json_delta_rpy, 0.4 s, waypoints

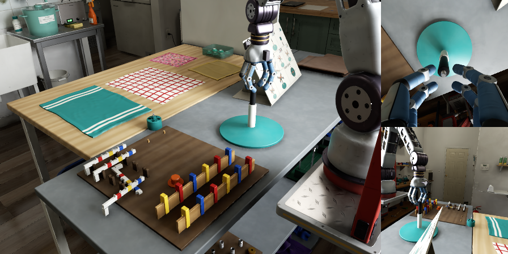R 640 -196 1053, 0 1 -100, -42 -91 0, 30, tips 18 -23 147, 18 23 146, -18 22 146, -18 -22 146. Base. Camera 77 735 1499, 60 -63 -49, -74 -67 -4

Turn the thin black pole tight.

{"arm": {"position": {"x": 0.5, "y": -14.7, "z": -0.1}, "rotation": {"roll": -0.2, "pitch": -0.4, "yaw": 49.5}, "thumb": {"thumb_x": 0.0, "thumb_y": 0.3, "thumb_z": 0.1}, "index": {"index_x": 0.0, "index_y": -0.2, "index_z": 0.1}, "middle": {"middle_x": 0.0, "middle_y": 1.3, "middle_z": 0.6}, "ring": {"ring_x": 0.0, "ring_y": -1.4, "ring_z": 0.9}}, "base": {"forward": 0.0, "left": -0.2, "turn_left": 0.0}}
